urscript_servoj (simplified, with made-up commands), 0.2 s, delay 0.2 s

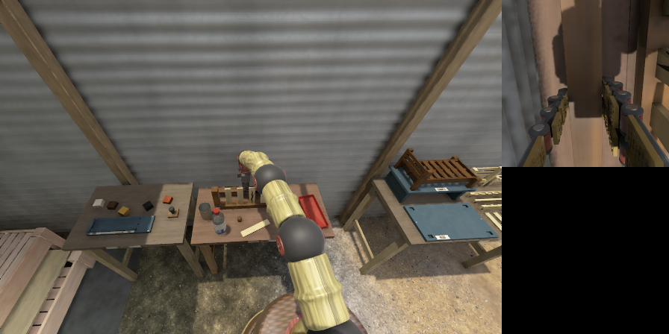R joints -7 71 16 41 0 51 -78, 823 93 58, 0 0 -100, -100 9 0, 36. Torso joints 261. Camera 63 181 1082, 67 -11 -73, -15 -99 0
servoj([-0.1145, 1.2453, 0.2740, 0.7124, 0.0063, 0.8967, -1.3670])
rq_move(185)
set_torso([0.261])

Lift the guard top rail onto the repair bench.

servoj([-0.1142, 1.2951, 0.2654, 0.6796, 0.0067, 0.8854, -1.3676])
rq_move(204)
